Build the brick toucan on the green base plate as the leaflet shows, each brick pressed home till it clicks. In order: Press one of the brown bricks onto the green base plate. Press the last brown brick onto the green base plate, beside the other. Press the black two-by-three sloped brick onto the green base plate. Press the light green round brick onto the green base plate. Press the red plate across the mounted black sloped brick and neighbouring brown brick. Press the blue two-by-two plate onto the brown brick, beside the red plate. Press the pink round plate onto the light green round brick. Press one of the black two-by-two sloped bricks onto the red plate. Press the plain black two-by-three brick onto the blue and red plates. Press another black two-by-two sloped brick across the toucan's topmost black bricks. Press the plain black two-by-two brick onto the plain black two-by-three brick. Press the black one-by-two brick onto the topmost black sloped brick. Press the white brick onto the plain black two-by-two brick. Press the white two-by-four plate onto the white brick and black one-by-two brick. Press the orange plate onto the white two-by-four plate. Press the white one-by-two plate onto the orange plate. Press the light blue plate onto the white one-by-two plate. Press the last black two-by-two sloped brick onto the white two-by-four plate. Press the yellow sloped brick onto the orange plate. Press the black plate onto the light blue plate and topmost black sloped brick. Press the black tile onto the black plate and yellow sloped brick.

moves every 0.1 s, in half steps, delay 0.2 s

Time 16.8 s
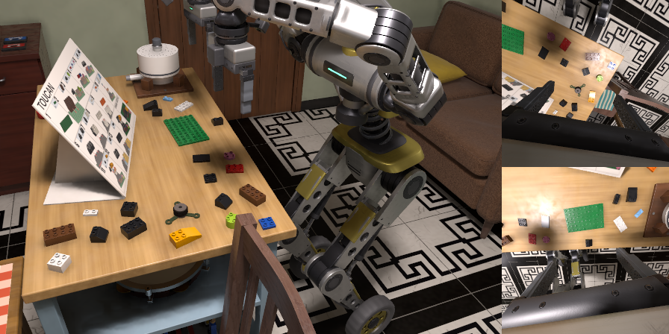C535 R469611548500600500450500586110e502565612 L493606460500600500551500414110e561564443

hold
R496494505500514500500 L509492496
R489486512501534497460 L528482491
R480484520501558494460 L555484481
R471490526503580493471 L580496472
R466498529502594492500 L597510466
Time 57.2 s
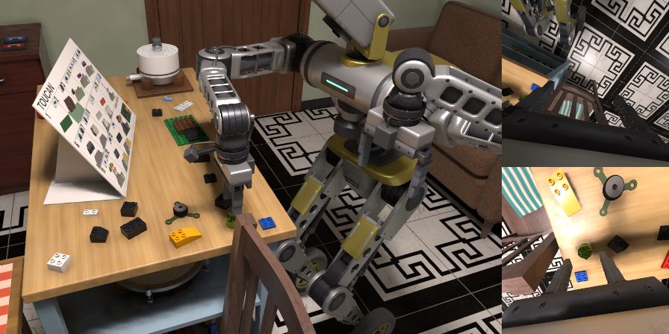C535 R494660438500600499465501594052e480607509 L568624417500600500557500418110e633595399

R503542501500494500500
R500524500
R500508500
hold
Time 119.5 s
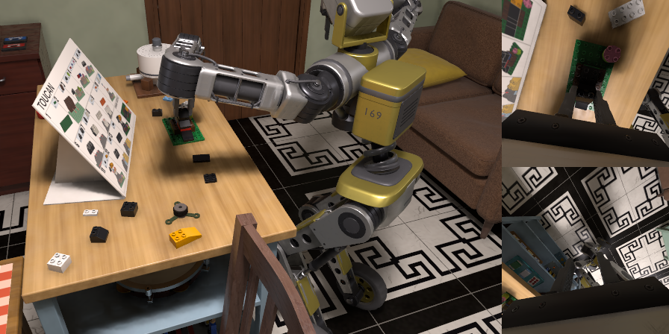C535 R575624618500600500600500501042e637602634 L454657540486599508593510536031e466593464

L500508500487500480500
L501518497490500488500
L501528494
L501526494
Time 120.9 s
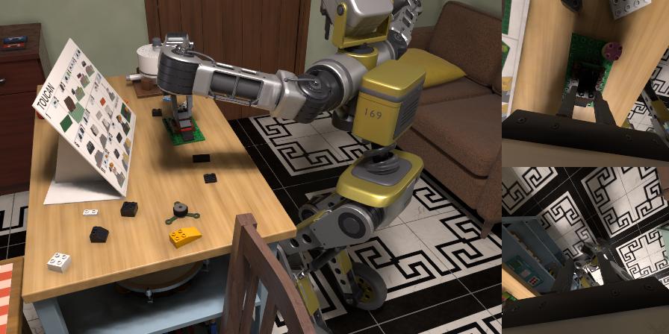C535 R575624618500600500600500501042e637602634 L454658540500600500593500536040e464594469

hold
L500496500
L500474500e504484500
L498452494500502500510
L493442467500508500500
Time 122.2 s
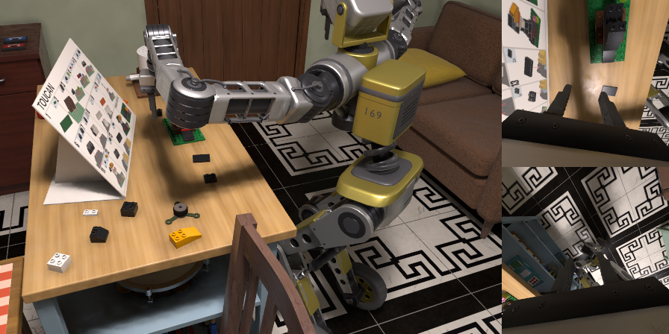C535 R575624618500600499600500501042e637602634 L447644508500600501600500503052e474600442

L490524463499510498500
L497516485
L500506496
hold
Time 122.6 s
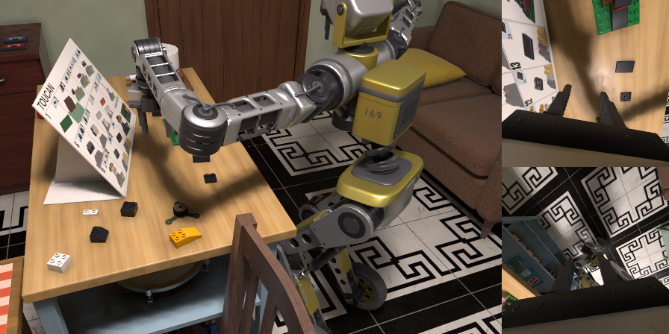C535 R575624618500600499600500501042e637602634 L443648493501600500599499488052e480608433

hold
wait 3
Re498500501 Le498512501
hold
L500502500
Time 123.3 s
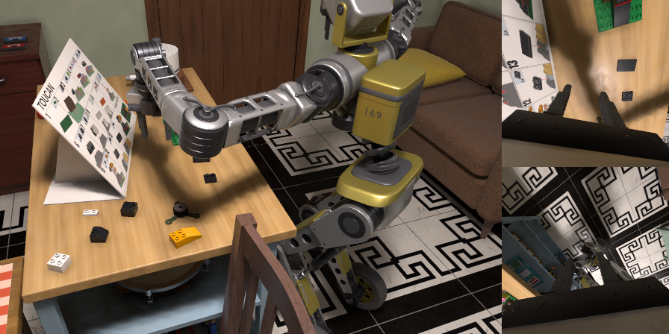C535 R575624618500600500600500501042e637602634 L443649493501600500599499488052e480609432

Re500498500 Le498512501
hold
hold
Re501500502 Le498510501
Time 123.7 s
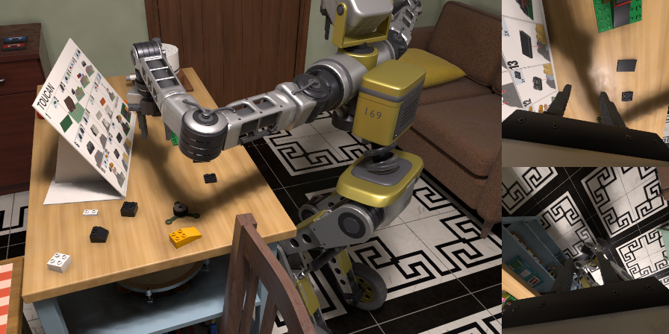C535 R575624618500600500600500501042e637602634 L443649493500600500599500488052e479610433

hold
Re498500501 Le497514502
hold
Re498500501 Le498512501
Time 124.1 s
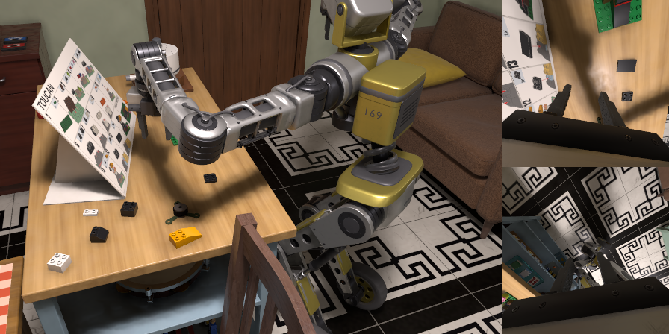C535 R575624618500600499600500501042e637602634 L443649493501600500599499488052e479613433

hold
Re500500500 Le498514504
hold
Re500498500 Le496518505
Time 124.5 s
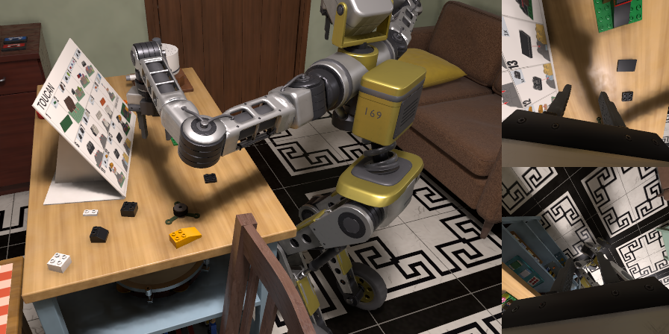C535 R575624618500600500600500501042e637602634 L443649493501600500599499488052e478614433

Le498518504
Le499524506
Le497526507
hold
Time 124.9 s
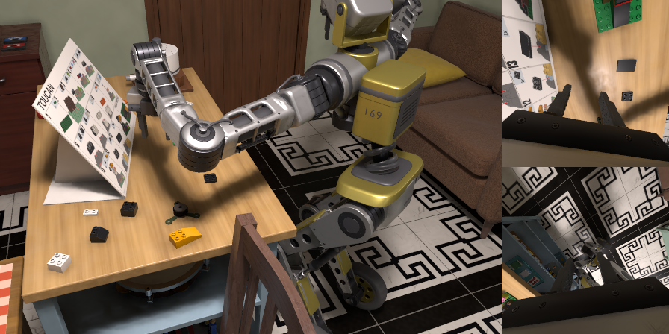C535 R575624618500600500600500501042e637602634 L443649493501600500599499488052e478618434

hold
hold
L497488485499500503500
L492480465
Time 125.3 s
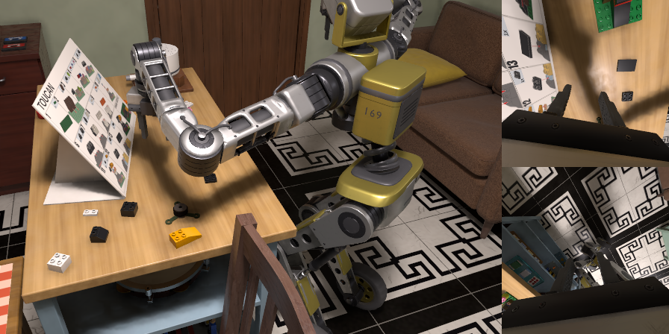C535 R575624618500600500600500501042e637602634 L443649493501600500599499488052e477621435

L487486437
L482500414
L479510402
L476518397
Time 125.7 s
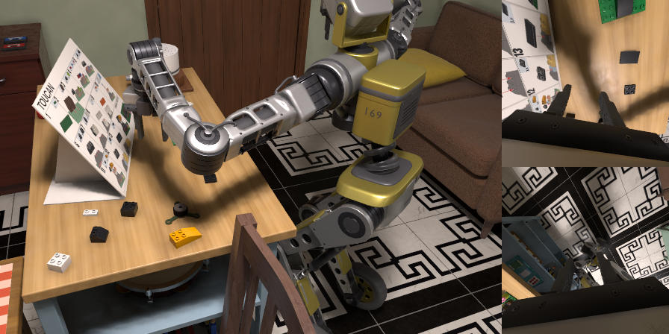C535 R575624618500600499600500501042e637602634 L442646485499600500599501488052e482616430

L476524394
L479528397
L480532410
L484534427
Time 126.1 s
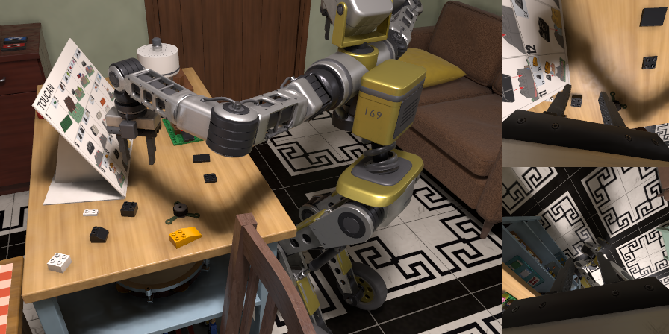C535 R575624618500600499600500501042e637602634 L436651460500600500599500488052e498597420

L490532452
L494528476
L496516491
hold
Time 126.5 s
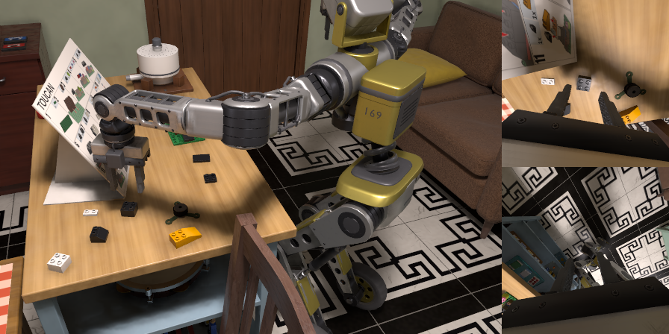C535 R575624618500600499600500501042e637602634 L434657447500600500599500488052e500595419

hold
hold
L498528504500492500500
L496552505500486500500
L498556504500490500500
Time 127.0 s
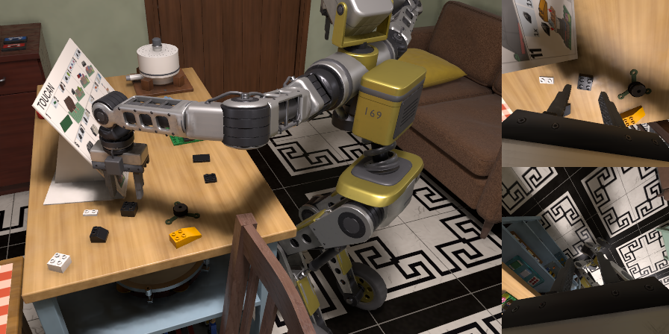C535 R575624618500600500600500501042e637602634 L433659446499600500599501488052e500595419

L498544501500496500500
L500524500500498500500
L500508500
L500500500
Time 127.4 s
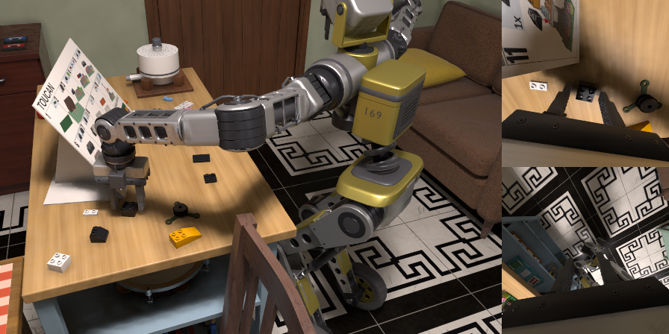C535 R575624618500600500600500501042e637602634 L433671446500600500600500495052e497598420

L500500500500500500467
hold
hold
hold
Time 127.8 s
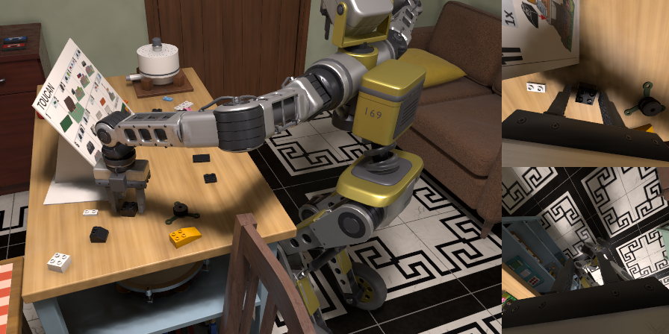C535 R575624618500600500600500501042e637602634 L433671446500600500600500495038e497598420

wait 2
L500476504
L504454517500498500500
L510448548500496500500
L515456581500492500500e484520505
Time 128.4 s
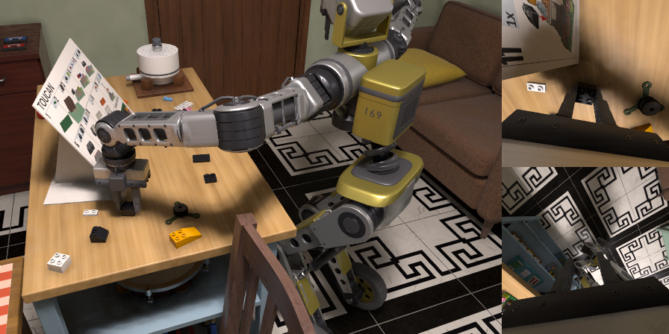C535 R575624618500600500600500501042e637602634 L433669447500600500600500495031e498597420

L519466602500490500500
L520472611500488500500
L522476615502486499500
L520480616502484499500
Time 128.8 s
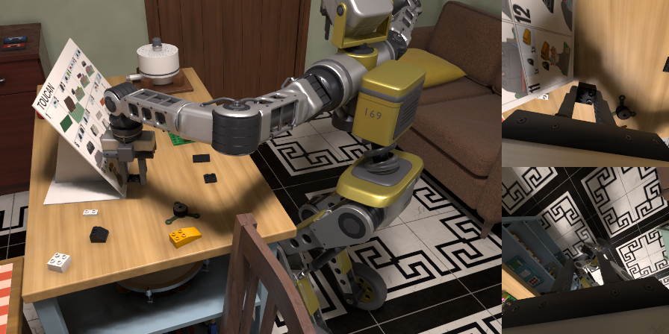C535 R575624618500600500600500501042e637603634 L436658465499600499600501502031e492603422

L520482616500484500500
L522482615500484500500e428588585
L522482615500484500500e436552592
L521482617500484500500e443518592
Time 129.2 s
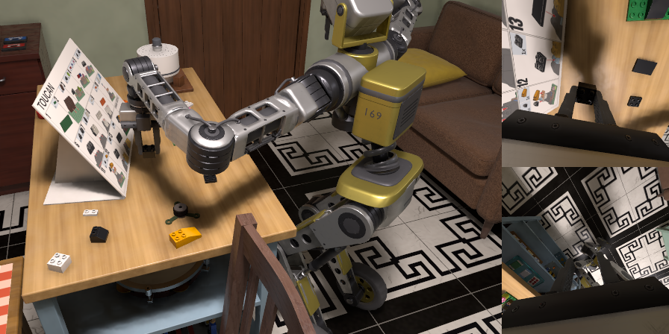C535 R575624618500600500600500501042e637603634 L440654488500600500599500512031e481618431

L521482617500484500500e448492593
L521482617502484499500e457474588
L523482616502486499500e464462588
L522486615502486499500e472454585
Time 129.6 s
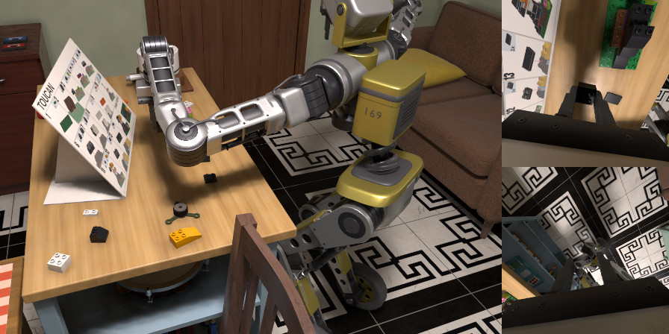C535 R575624618500600500600500501042e637602634 L445650513500600499597501524031e468624451

L519494607501488502500e478454581
Re500500500 L517502592501492502500e488458570
L513514563502494499500e496470548
L506522534
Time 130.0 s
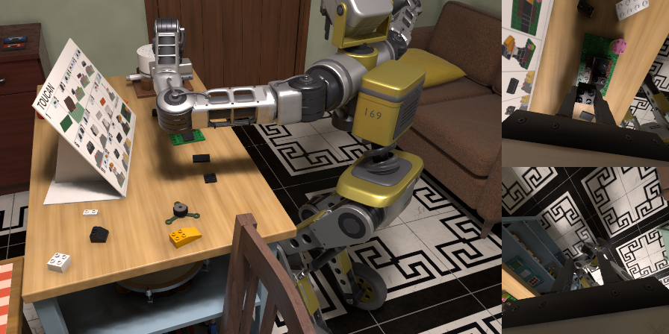C535 R575624618500600500600500501042e637602634 L449648538500600499594501534031e461615470

L501516513
L500506504501500502500
hold
hold
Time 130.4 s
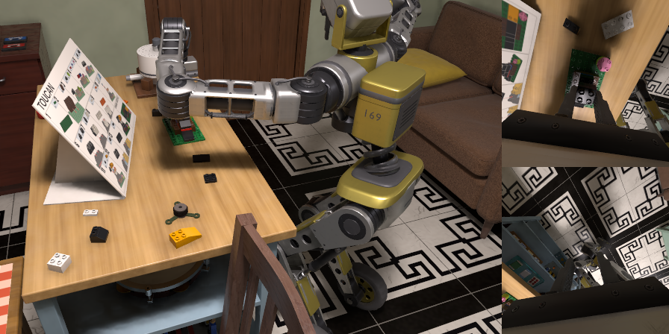C535 R575624618500600500600500501042e637603634 L451651547500600500593500536031e461611477

hold
hold
hold
L499508503485500503500
L500518504471500507500e500486548
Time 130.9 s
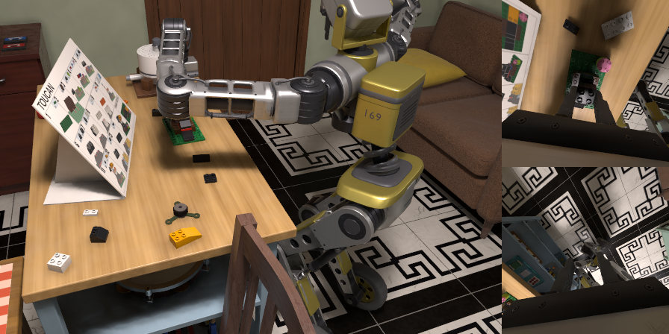C535 R575624618500600500600500501042e637603634 L451651547499600500593501536031e461612477

L502524506476500506500e501486542
L501522502486500504500e502490518
L501516497e501494509
L499508498e501492497
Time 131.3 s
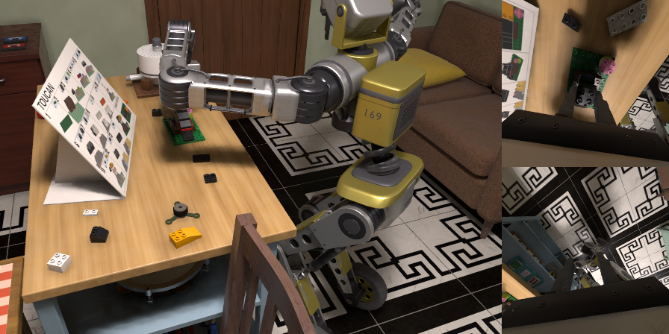C535 R576624618500600499600500501042e637603634 L451655548496599484593509536031e461610485

L497504499e501490497
L496502498e501488497
L497502495
L500502493
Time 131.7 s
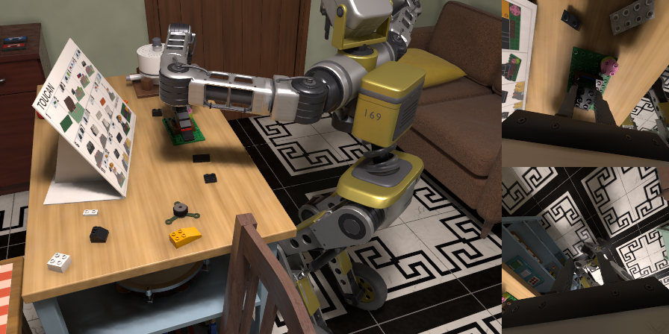C535 R575624618500600500600500501042e637603634 L451657547496598483593510535031e461608485

L501502494506500498500
L502502499515500497500
L500504500522500493500
L500508500523500492500
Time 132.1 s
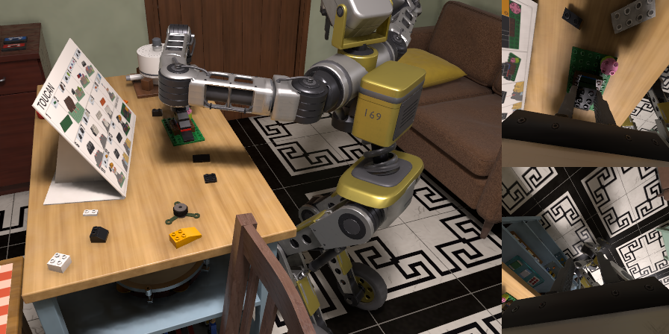C535 R575624618500600499600500501042e637603634 L451657546496599487593508536031e461607483

L501518497
L501528497503500498500
L501528497
hold
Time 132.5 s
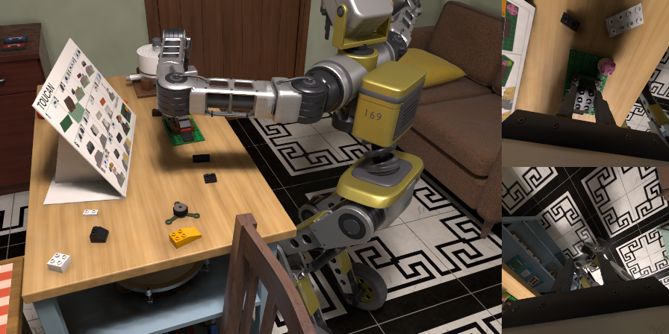C535 R576624618500600500600500501042e637603634 L451658546499600500593501536031e461610476

L502514499
L500504500
L500502500
L500502500500500500500
hold
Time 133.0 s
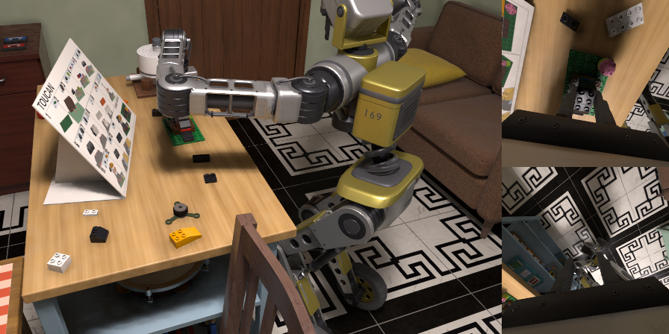C535 R575624618500600500600500501042e637603634 L451658546500600500593500536031e461610476

hold
L500500500500500500511
hold
hold
L500500500
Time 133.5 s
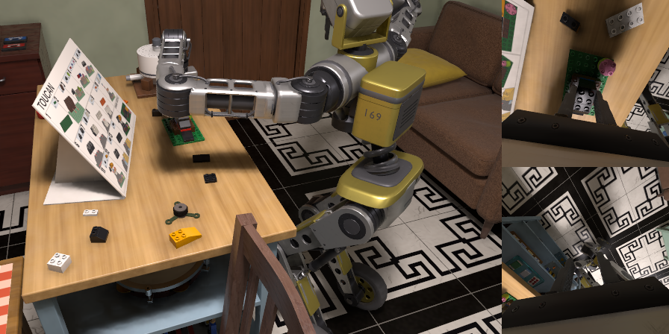C535 R575624618500600500600500501042e637603634 L451658546500600500593500536041e461610475

L500496500
L500476500
L496456505500502500510
L473452525500510500500
L446462549500518500500
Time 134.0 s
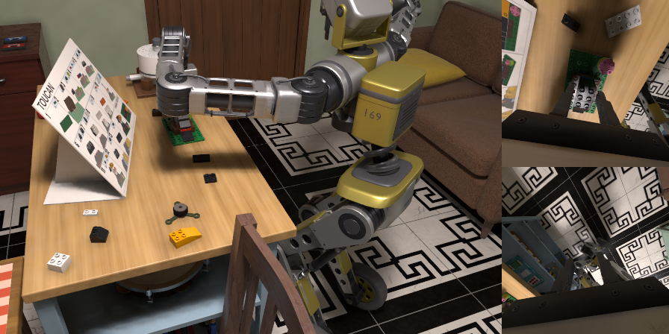C535 R575624618500600500600500501042e637603634 L451655546500600500593500536044e461609475

L426482567500526500500
L421504573500532500500
L430532562500532500500
L447552546501526502500
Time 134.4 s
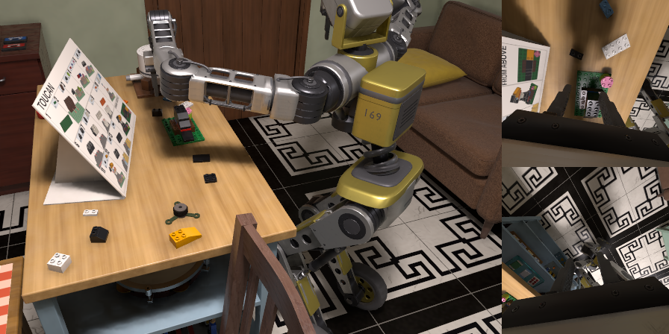C535 R575624618500600500600500501042e637603634 L436649560501600500598499518052e462606493

L469552525499518503500
L486540511499510503500
L495522503501504502500
hold
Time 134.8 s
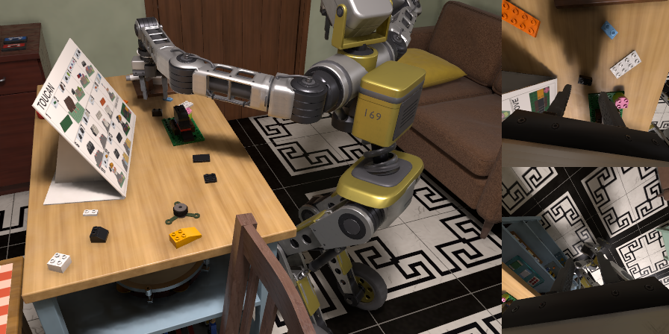C535 R575624618500600500600500501042e637603634 L429658566500600499600500504052e464610504

L500502500
hold
L500506500
L501526502500498500500
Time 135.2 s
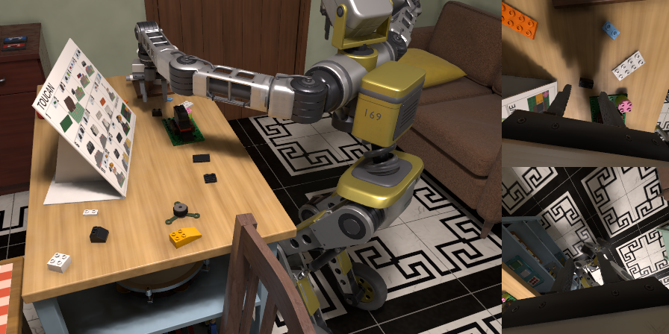C535 R575624618500600500600500501042e637603634 L429659566500600500600500504052e464610504

L501548502500494500500
L500554500
L500544500
L500524500
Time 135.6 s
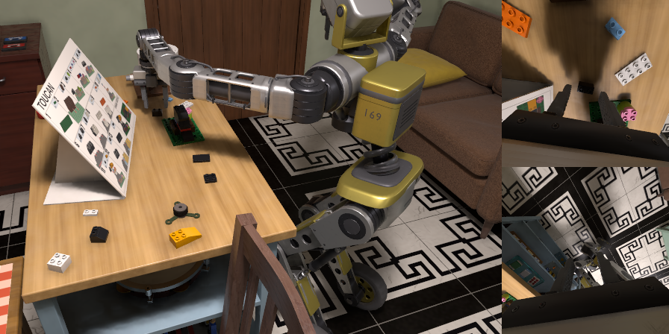C535 R575624618500600500600500501042e637603634 L429667566500600500600500506052e464613504

hold
hold
L500500500500500500467
hold
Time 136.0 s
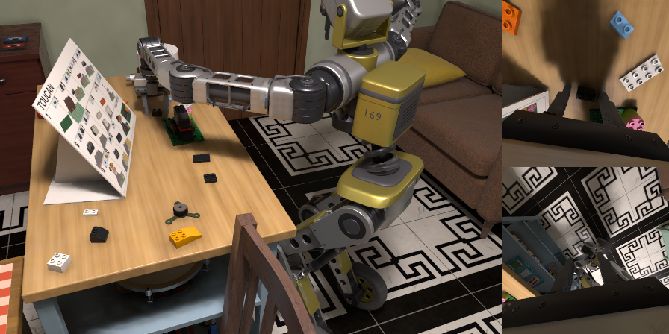C535 R575624618500600500600500501042e637603634 L429671566500600500600500506052e464616503

hold
hold
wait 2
L500478500
L502452499500498500500
